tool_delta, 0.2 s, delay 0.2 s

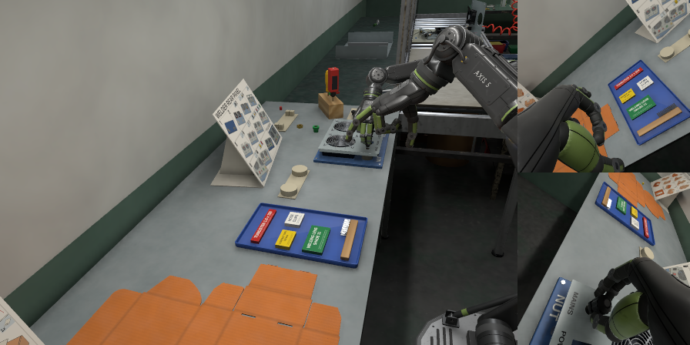R 357 601 1336, -1 100 -2, -50 -2 -86, 19, tips 15 30 124, 24 63 125, 6 63 125, -10 43 55, -22 42 51. L 255 361 790, 1 100 0, 94 -1 -35, 61, tips 14 -6 125, 19 -31 88, 4 -132 119, -9 -33 68, -19 -34 62. Base. Camera 690, -3 47 88, 100 7 0

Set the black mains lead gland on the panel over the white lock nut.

R500501504497500500486t501520493i499490497m500489495r500500500l500500500 L500500500500500500501t500500500i500500500r500500499l501500501 B500500500
